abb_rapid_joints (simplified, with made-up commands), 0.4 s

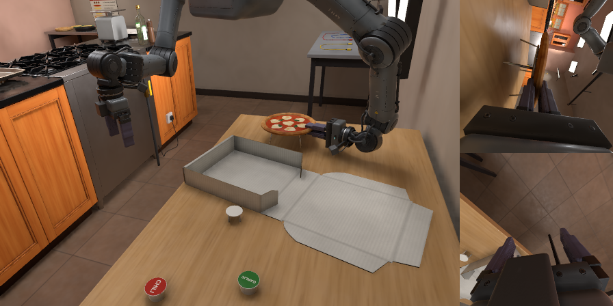R joints 21 -7 -41 86 28 -108 14, 463 19 164, 0 0 -100, 0 -100 0, 94. L joints -24 55 -94 68 47 74 -72, -127 256 70, 15 -99 -5, 1 -5 100, 14. Torso joints 610. Base. Camera 767 894 563, -55 -68 -48, -76 65 -5
T_ROB_R: MoveAbsJ [21.0,-6.9,-40.5,86.0,27.8,-108.4,13.7], v10, fine, tool0;
T_ROB_R: g_MoveTo 94.0;
T_ROB_L: MoveAbsJ [-24.1,55.2,-94.5,67.9,47.0,73.9,-71.9], v10, fine, tool0;
T_ROB_L: g_MoveTo 13.9;
Set_torso [609.6];
Set_base [0.0,0.0,0.0];

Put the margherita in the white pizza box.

T_ROB_L: MoveAbsJ [-18.5,63.8,-105.2,81.8,47.3,68.5,-77.2], v150, fine, tool0;
T_ROB_L: g_MoveTo 9.9;
Set_base [0.1,0.1,0.0];
